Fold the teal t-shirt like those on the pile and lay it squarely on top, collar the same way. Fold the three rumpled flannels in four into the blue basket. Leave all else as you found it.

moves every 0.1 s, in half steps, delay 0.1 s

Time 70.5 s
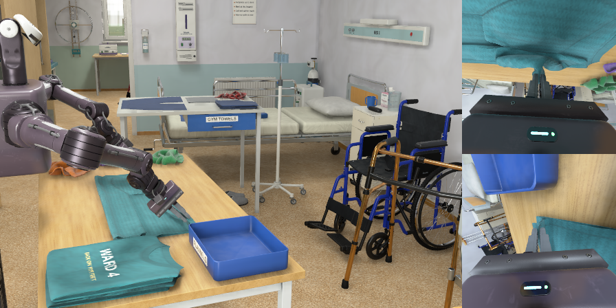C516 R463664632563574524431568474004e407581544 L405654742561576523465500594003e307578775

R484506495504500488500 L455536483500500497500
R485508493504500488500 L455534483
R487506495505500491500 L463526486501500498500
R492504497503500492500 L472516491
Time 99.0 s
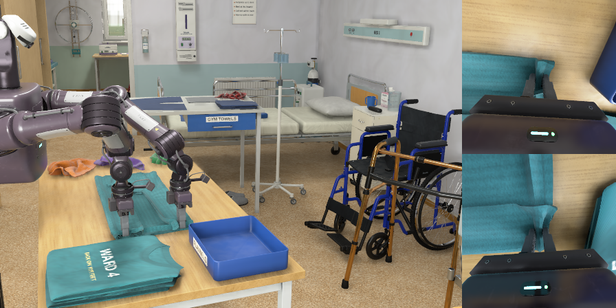C516 R414673622500600500535500406015e416563559 L457673638500600500535500406015e399575677

R497504500500500500492 L496504502500500500495
hold
R498504499500502500495
R498504499499502502495
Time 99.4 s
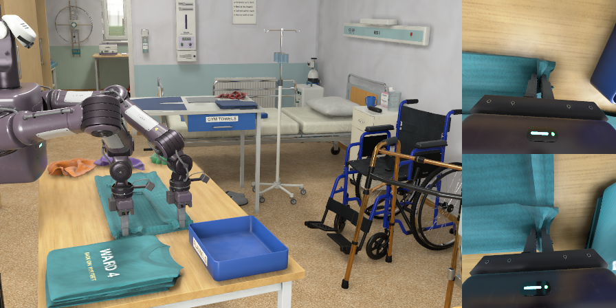C516 R414673622500600501535500406009e416563559 L457673638500600500535500406008e399575677

R497504498499500502495
hold
hold
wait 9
R496490502 L495490506
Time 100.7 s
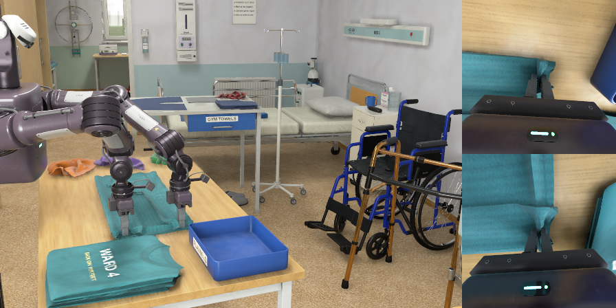C516 R414673622500600500535501406007e416564559 L457673638500600500535500406008e399575677

R495474509 L493474512
R490458523 L489456524
R484444533 L484444533500500500500
R482440536500500500500 L482440539
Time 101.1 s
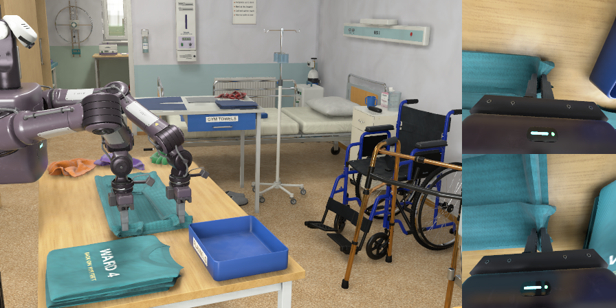C516 R413668624499600500535501406007e416561560 L457668640500600500535500406008e399570682

R483442538503500500500e494468521 L481442541
R484444540504500501500 L481444541
R482446542 L482446539
R484448543503500502500 L482448542
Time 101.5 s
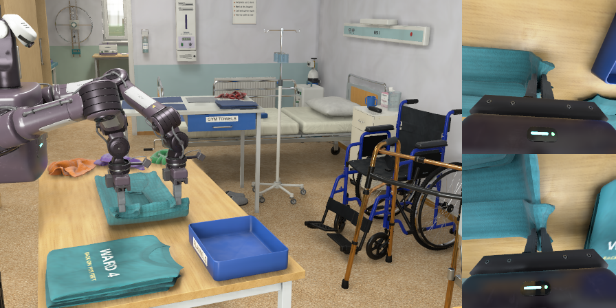C516 R410655632499600502535502406007e414554564 L453655649500600500535500406008e397561693

R483448545504500501500 L483448545
R481448544504500501500 L480448545
R481450544503500502500 L480448545
R481450546503500502500 L480450545e477466530
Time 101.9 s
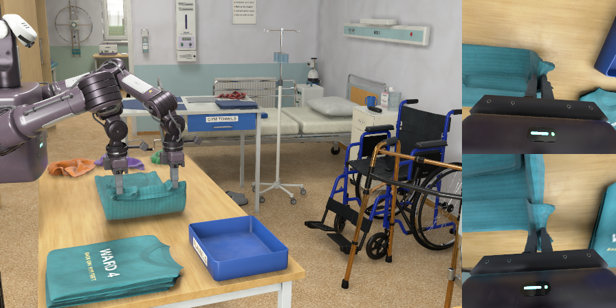C516 R406643642498600505535505406007e413549569 L450643658500600500535500406008e393553703

R481452546504500501500 L480452545e471456523
R480452545506502502500 L480452548e470458522
R480452545506500502500 L481452546
R480454548506500502500 L479454547
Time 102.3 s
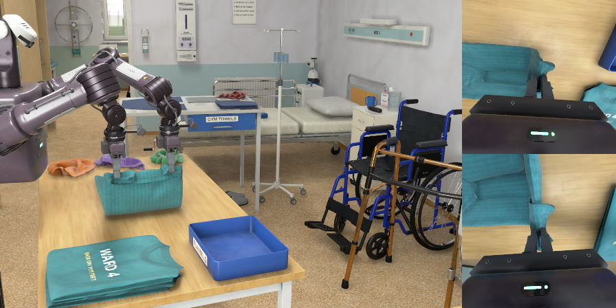C516 R402632652497600508535508407007e411545575 L446633669500600500535500406008e386544711

R480454548506500502500 L480454548e470472522
R480456548506500502500 L479454550e466464514
R480456548506500502500 L477456548e466470517
R479458550508500503500 L479458550
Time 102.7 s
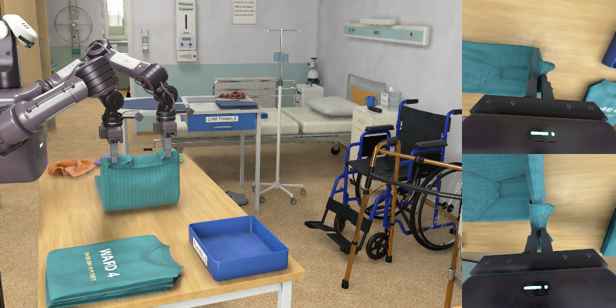C516 R399623663495599512535513407007e409542582 L442623680500600500535500406008e378537717

R476462553509500502500 L479462552
R477466556509500502500e486488535 L478466554
R477470556508502503500e484488536 L476468557e466480517
R476472557509502505500 L476472557e463476512
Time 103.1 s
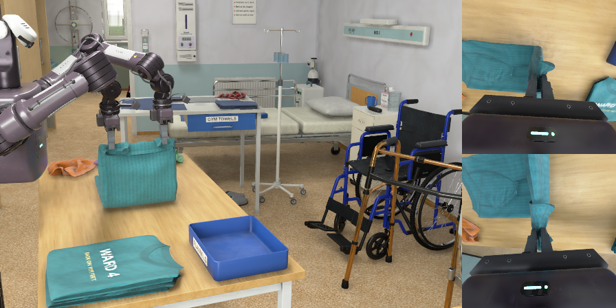C516 R394614675494598517535518408007e406539589 L438614692500600500535500406008e369533723

R477476556510500503500 L475476554e467484513
R481482544509500502500 L480482545
R485490532506500502500 L485490532
R493496515504500501500 L492496514
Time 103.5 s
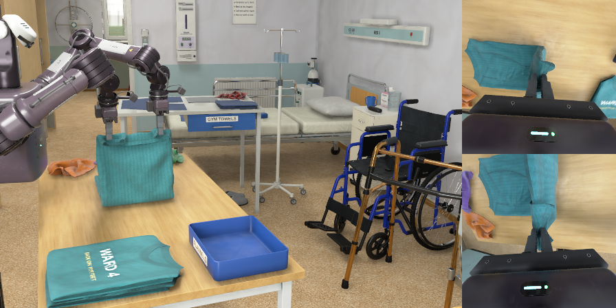C516 R389609687491597523533524409007e403538596 L433609704500600500535500406008e361529727

hold
R498498496
L498498496
hold
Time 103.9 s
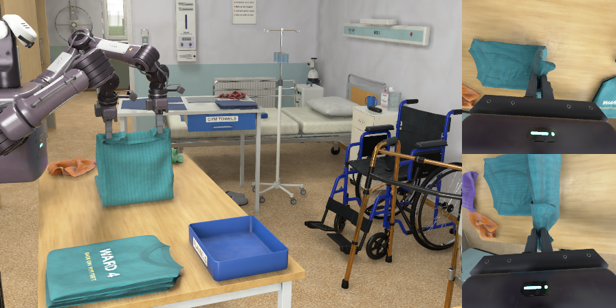C516 R389609690491597524533526409007e403538598 L432609706500600500535500406008e360529728

hold
L498498496
L499498494
L499498494
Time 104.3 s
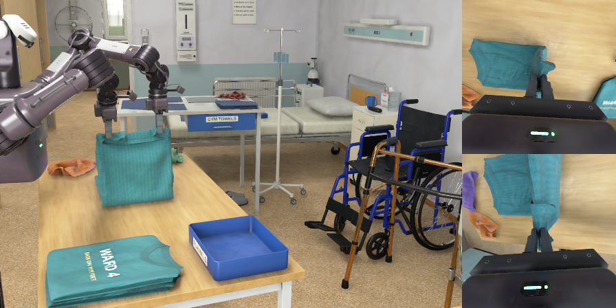C516 R389609690491597524533526409007e403538598 L432609706500600500535500406008e360529728

hold
R498498496
hold
hold
hold
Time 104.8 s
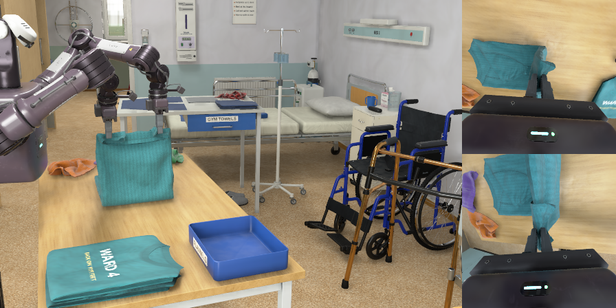C516 R389609690491597524533526409007e403538598 L432609706500600500535500406008e360529728

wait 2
R498500496 L498498496
hold
R498498493 L499498494 B500502500
R499498492 L499498492 B499503500
R502498491 L500498490 B499504500
R500500490 L500498490 B499505500
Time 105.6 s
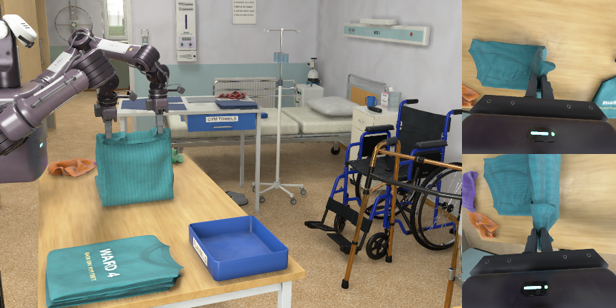C516 R389609689491597524533526409007e403538597 L432609706500600500535500406008e360529728

R501498486 L503498487 B499506500
R504498485 L502498484 B499506500
R502498484 L504498482 B499507500
R502500481 L504498482 B499508499
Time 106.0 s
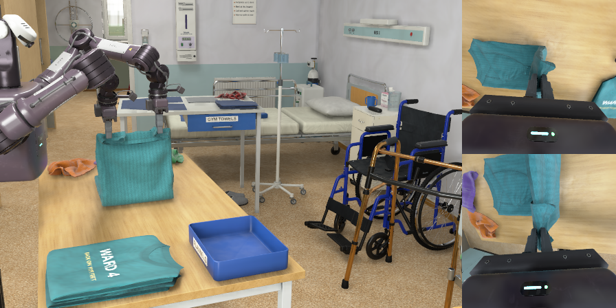C516 R389609690491597524533526409007e403538597 L432609706500600500535500406008e361529729

R504498482 L504498482 B499509499
R505498481 L503498480 B498509500
R504498478 L504498478 B498510500
R504498475 L504498475 B498511500
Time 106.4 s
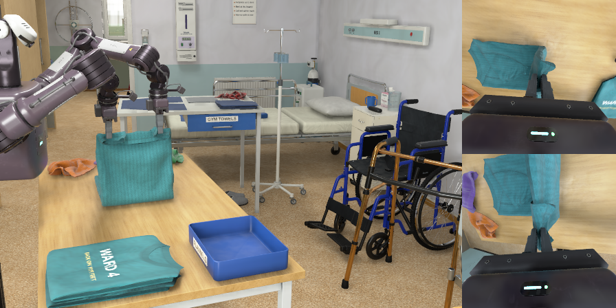C516 R389609690491597524533526409007e403539598 L432609706500600500535500406008e361529731

R505498474 L505498474 B498512500
R507500475 L507500475 B498512500
R507500475 L507500475 B498513500
R508498473 L508498473 B498513500
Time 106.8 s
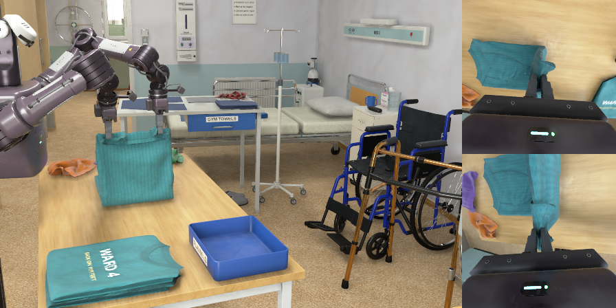C516 R389609689491597525533526409007e402539597 L432609706500600500534500406008e362529733

R508498471 L508498471 B497514500
R507498468 L506498469 B497515500
R507498468 L506498469 B498515500
R508498471 L508498471 B498515500
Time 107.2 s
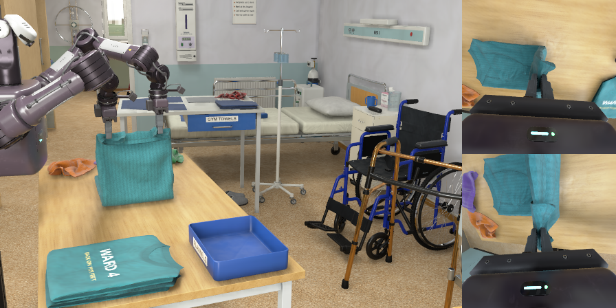C516 R389609689491597525533526409007e401540597 L432609706500600500535500406008e363529736

R509500469 L509498469 B497515500
R510500467 L509498466 B497516499
R507498465 L509498466 B497516499
R509498466 L507498468e517498468 B497517500
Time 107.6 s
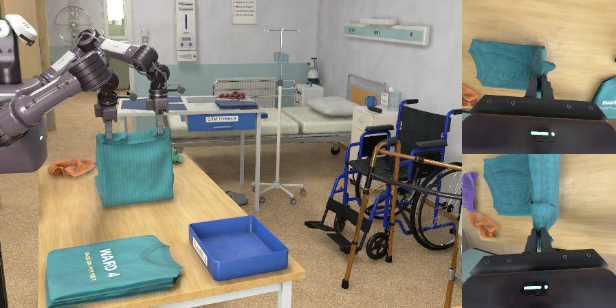C516 R389609689491597525533526409007e400540597 L433609705500600500534500406008e364530738

R509500469 L507498468 B497517500
R509500469 L509498469 B497517500
R507498468 L510500467 B497516500
R509498466e495498468 L509500466 B497517500
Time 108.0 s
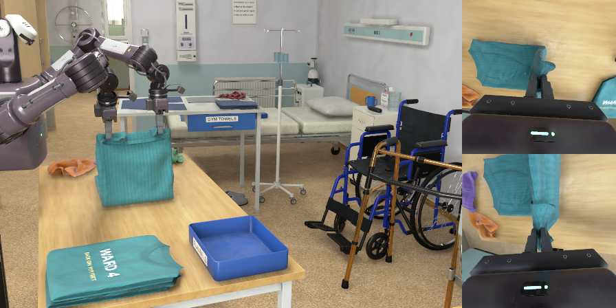C516 R389609689491597525533526409007e397541597 L432609706500600500534500406008e364529739

R510498465 L509498466 B498517500
R509498469 L507498468 B498517500
R509500469 L509498469 B497516500
R509500469 L509500469 B497516499
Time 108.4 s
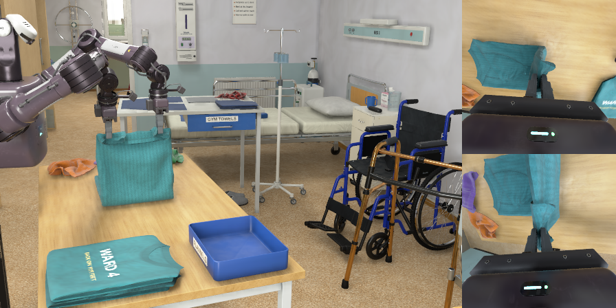C516 R389609689491596525533526409007e394541597 L433609705500600500534500406008e365530741

R507498468 L506498469 B497516499
R509498469 L508498471 B497516500
R507498472 L507500472 B497515500
R507498472 L507500472 B498515500
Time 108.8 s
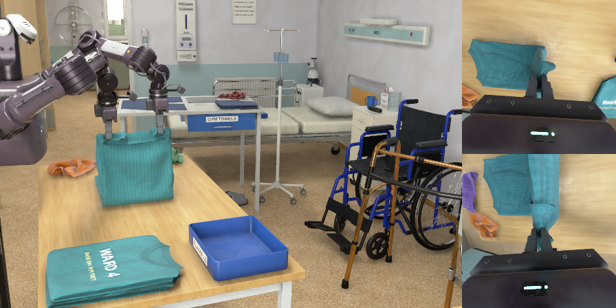C516 R389609689491596525533526409007e390543597 L433609705500600500534500406008e365531741

R508498473 L508498473 B498515500
R508500473 L508498473 B497514500
R507500475 L506500477 B497513500
R504498475 L504498475 B498513500
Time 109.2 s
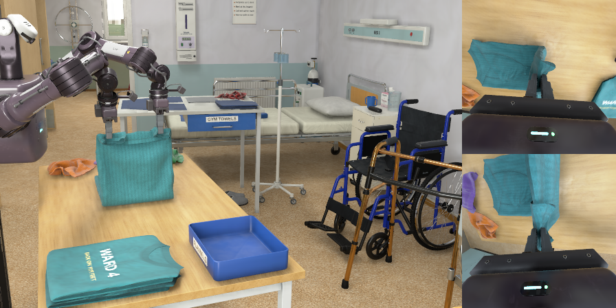C516 R389609689491597525533526409007e386544598 L433609705500600500534500406008e365532741

R504498478 L504498478 B498513500
R506498479 L506500479 B498512499
R505500481 L505500481 B498511500
R505500481 L502498481 B498510500
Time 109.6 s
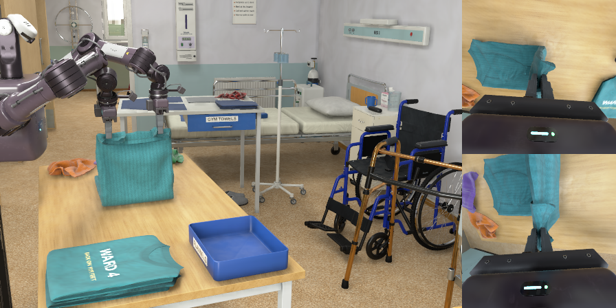C516 R389609689491596525533526409007e383545598 L433609705500600500534500406008e365534741

R504498482 L504498482 B498510500
R502498484 L502498484 B499509500
R503498487 L501500486 B499508500
R503500490 L503500490 B499507500
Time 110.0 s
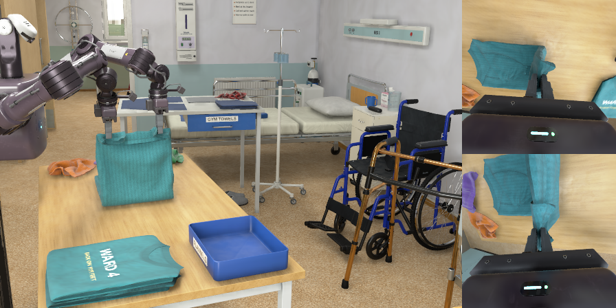C516 R389609689491596525533526409007e380546599 L432609705500600500534500406008e364535740

R501500488 L500500490 B499507500
R500498490 L499498492 B499506500
R499498494 L499498494 B499504499
R499498494 L498498496 B499503500
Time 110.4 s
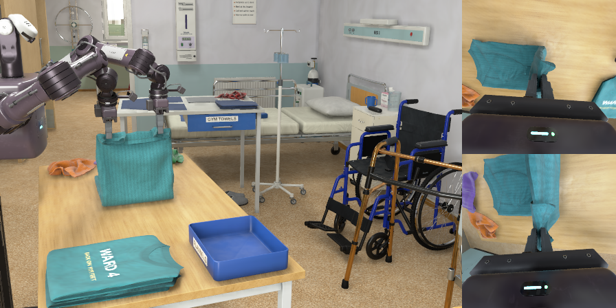C516 R389609689491597525533526409007e378547600 L433609705500600500534500406008e363536740

R499498494e496496499 L498500496 B499503500
L497500498
R497498500 B500501500
hold
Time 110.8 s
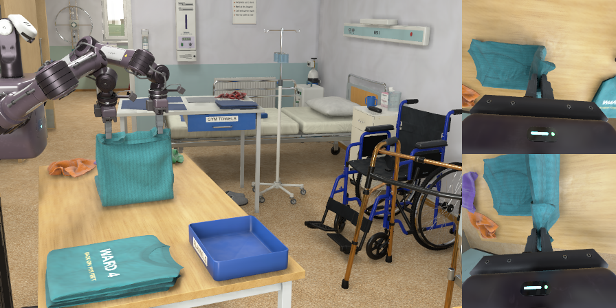C516 R389609689491597525533526409007e376546600 L432609705500600500534500406008e363537739

hold
hold
hold
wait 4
R492504514e501490511 L492504514
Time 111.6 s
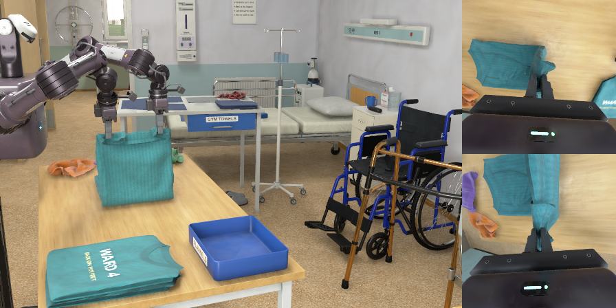C516 R389609689491597525533526409007e376546600 L432609705500600500534500406008e363537740

R488510529e503482522 L485510529e495490532
R483518545e514488534 L480520545e496488550
R478526554 L477526556e499496560
R477532556 L477532556
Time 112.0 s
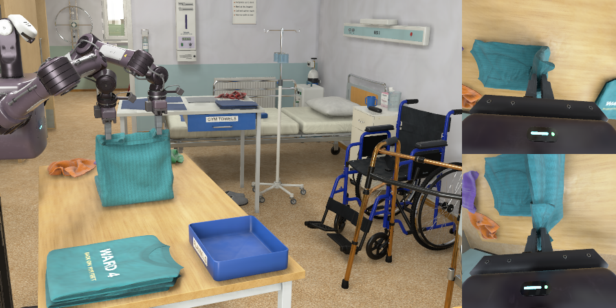C516 R387611694491597524533526409007e378544604 L430611710500600500534500406008e362534747

R478534554500498500500 L478536554500498500500
R479534550 L478536551
R479536550 L478536551
R479540550 L478538551
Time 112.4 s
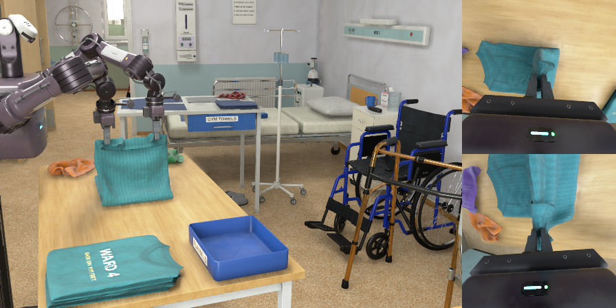C516 R383619706491597524534526409007e383545615 L426619722500600500535500406008e361535762

R479542550 L479540550
R480544545 L480544545
R481544544e515514552 L480544545
R483542545 L481544544
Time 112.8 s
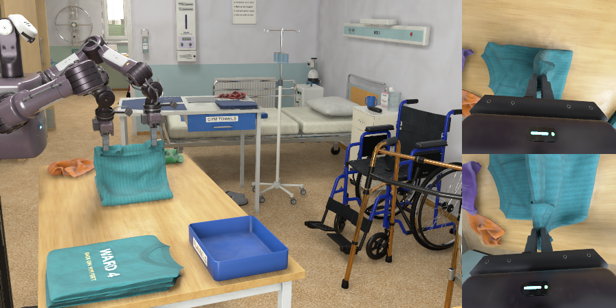C516 R378629717491597524534526409007e388549627 L422629733500600500535500406008e360538773

R480544545 L480544545
R481544544 L480544545
R481544544 L481542544e496532538
R481544544 L481544544e498540542
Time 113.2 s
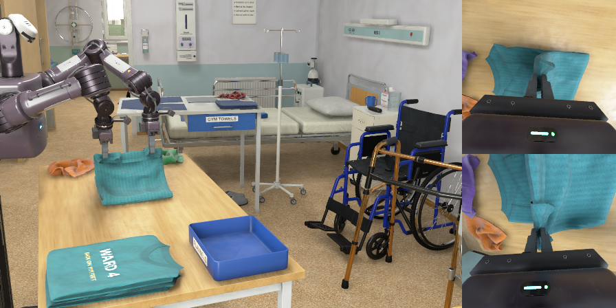C516 R375639727491597524534526409007e391553639 L418639743500600500535500406008e358542782

R481542544 L481544544e497544543
R481542544 L481544544e494538536
R481546544 L481544544e491530531
R481542544 L481542544e490536533
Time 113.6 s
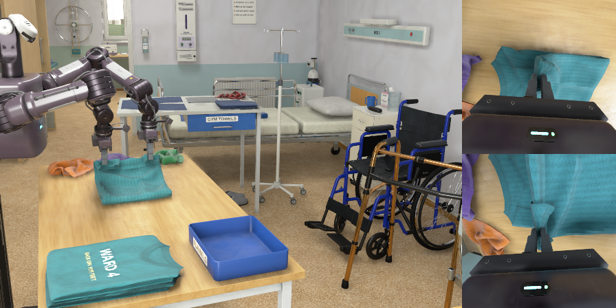C516 R371649737491597524534525409007e392558651 L415649753500600500535500406008e356550791

R481542544 L481542544e488538534
R481542544 L480542545e487538533
R481538544e490538548 L481538544e487542530
R484530536 L484530536
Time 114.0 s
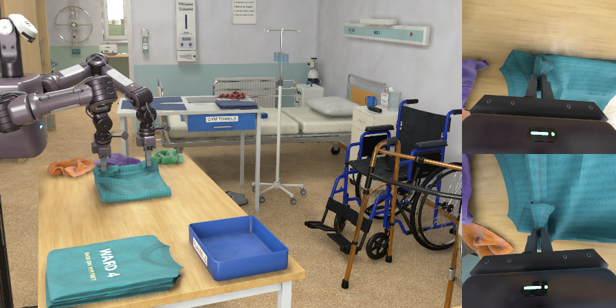C516 R367659748491597524534525409007e390564663 L411659764500600500535500406008e353558799

R487518526 L487520526
R493508509 L493506512
R497500500
hold
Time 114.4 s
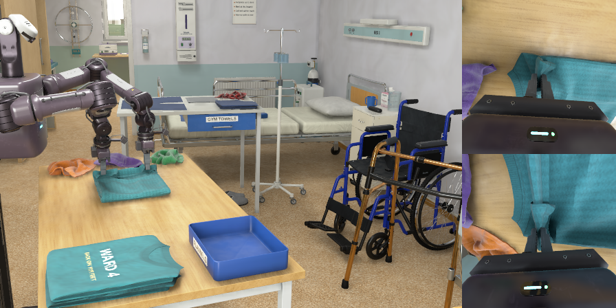C516 R365664754491597524534525409007e388569670 L408664770500600500535500406008e350562804

R498498499
L498500499
hold
hold
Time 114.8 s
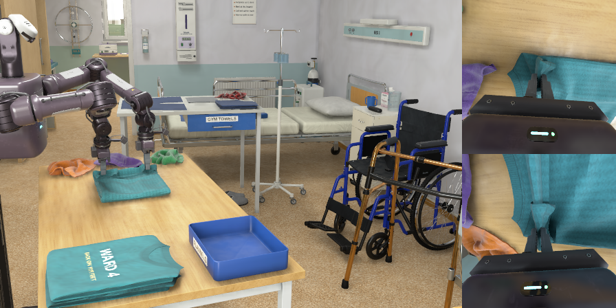C516 R365664754491597524534526409007e388569670 L408664770500600500535500406008e350562804

hold
hold
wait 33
R500506497494500498500 L497506498
R500512497491500495500 L497512498
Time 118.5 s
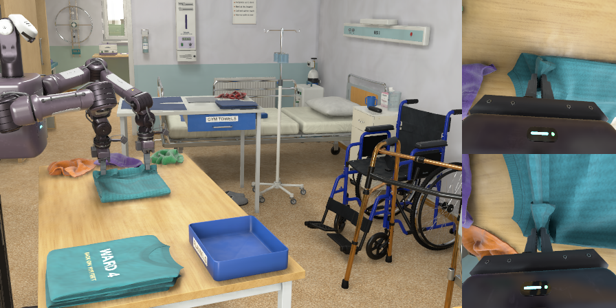C516 R365664754491597524534526409007e388569670 L408664770500600500535500406008e350562804

R497508500
R497502498498502499500 L498502499
R498500496
R498500496500500500500
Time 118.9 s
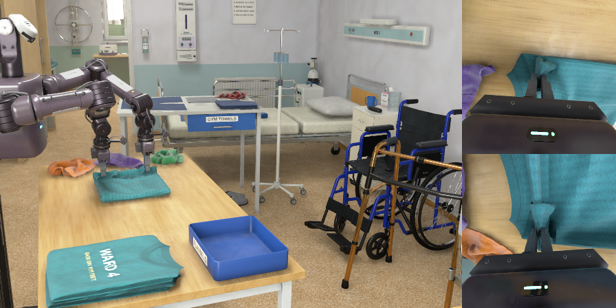C516 R365666754493598520534521408007e386569673 L408666770500600500535500406008e351563803

hold
R498498499
hold
hold
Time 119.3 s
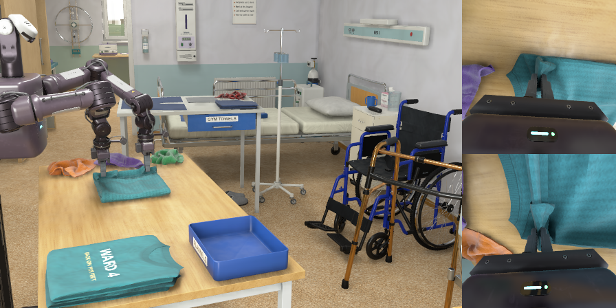C516 R365666754493598519534521408007e386570673 L408666770500600500535500406008e351563803

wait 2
R500498497500500500540 L498498499500500500540
R498498499500500500540 L498498499500500500540
R498500499500500500540 L498498499501500498540
R497500498500500500540 L497498498501500498540
R498498496500500500540 L498498496500500500540
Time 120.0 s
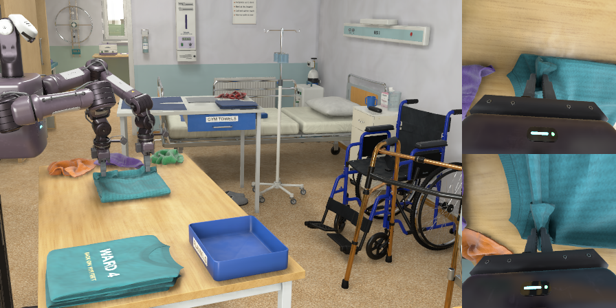C516 R365666754493598519534520408015e386569674 L408666770501600500535500406020e350563804

R500498497500500500533 L500498497500500500528
hold
hold
L497498498
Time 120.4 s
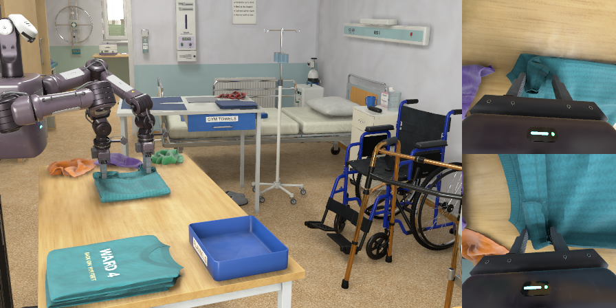C516 R365666754493598519534520408047e386569674 L409666770501600500535500406055e351563804

hold
R497498498
hold
hold
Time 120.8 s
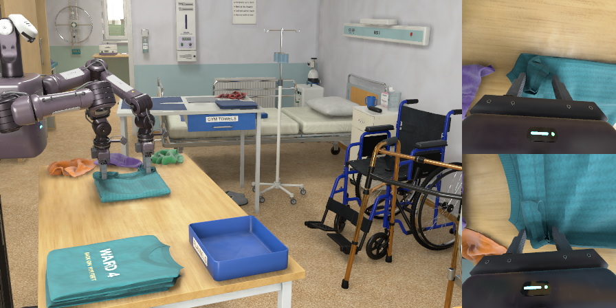C516 R365666754493598519534520408055e386569674 L408666770501600500535500406055e350563804

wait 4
R496492505 L495490506
R493480512 L492480517
R495458506 L493458512
R499436492497500498500 L498434496
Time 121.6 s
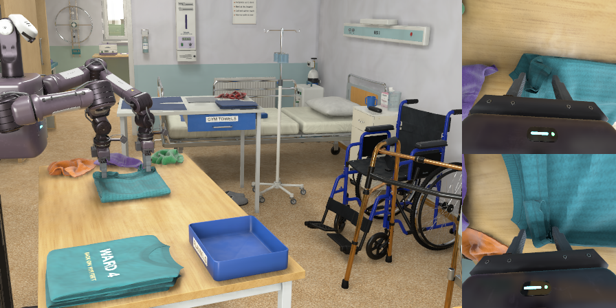C516 R364664755493598519534520408055e385569675 L408664772501600500535500406055e349562805

R508430471494500498500 L507428472
R515440451492500497500 L513440454
R521458438492500497500 L520460439
R521476430491500498500 L523478429e543486452
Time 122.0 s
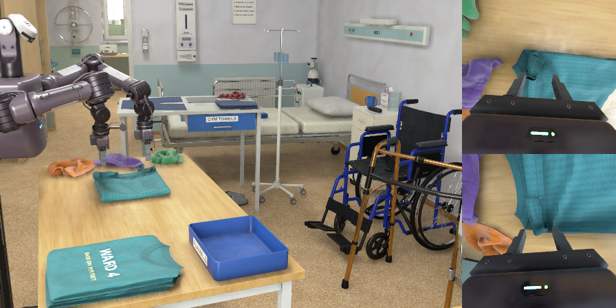C516 R366650750495599515534516407055e386560670 L409650768501600500535500406055e348557803

R523488429491500498500 L525488423
R523492429492500497500 L525490423
R522494426492500497500 L525492423
R524496424494500498500e509484443 L525494423
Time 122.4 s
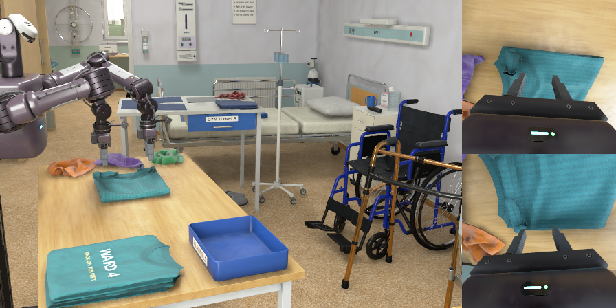C516 R372647735497599510534510407055e389557659 L415647752500600500535500406055e357554793

R525500423494500498500 L523500422
R524506424494500498500 L523506422
R524514424494500498500 L525512423
R522520426496500499500 L525520426
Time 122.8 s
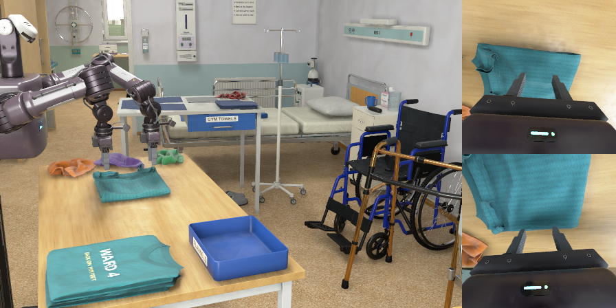C516 R377647719498600505534505406055e391554646 L421647735500600500535500406055e366556780

R522528426496500499500 L523528429
R523532429494500498500 L521530430
R518528441 L517528442e521522435
R513522457496500499500 L512522459e514516447
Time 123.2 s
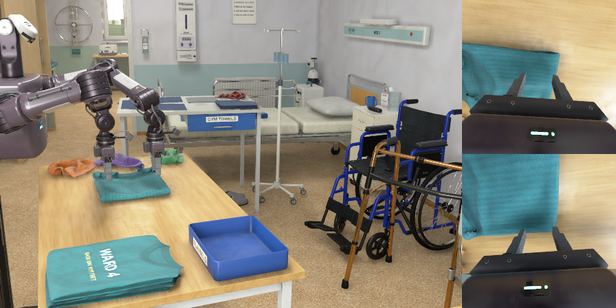C516 R383653702499600502534502406055e392556634 L426653718500600500535500406055e372561765

R506512477 L506512477
hold
hold
hold
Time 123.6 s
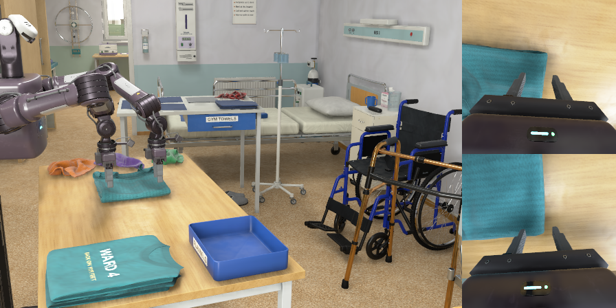C516 R385656696500600500534500406055e392558629 L429656712500600500535500406055e374563758

hold
hold
hold
R499498502 L498498503
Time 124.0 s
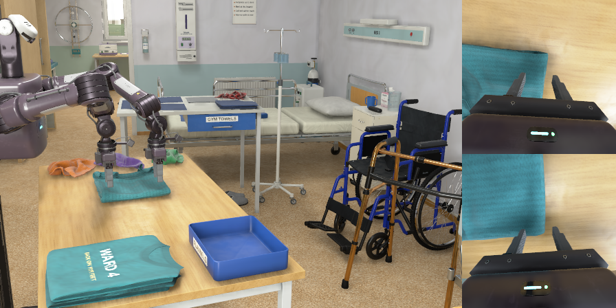C516 R385656696500600500534500406055e392557629 L429656712500600500535500406055e374563758

hold
hold
hold
R499506502 L497506500502500501500
